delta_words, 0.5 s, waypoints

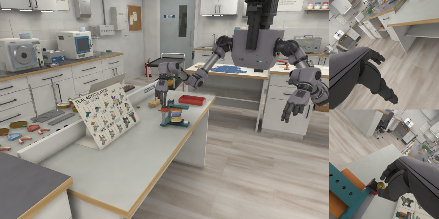R -3 477 1331, -2 100 -1, -16 -1 -99, 24, tips 15 27 124, 22 66 125, 5 67 125, -11 40 66, -27 38 59. L 620 436 1000, 0 100 0, 76 0 65, 96, tips 15 10 124, 26 -103 125, 5 -104 125, -11 -40 66, -27 -37 59. Base. Camera 650, 0 37 93, 100 0 0

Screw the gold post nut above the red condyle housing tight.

R left 1 down 3 away 2 ccw 56 tipright 1 close 1t500500500i500500500m500500500r500500500l500500500 L right 0 tipaway 0t500500500i500500500m500499500r500500500l500500500 B500500500
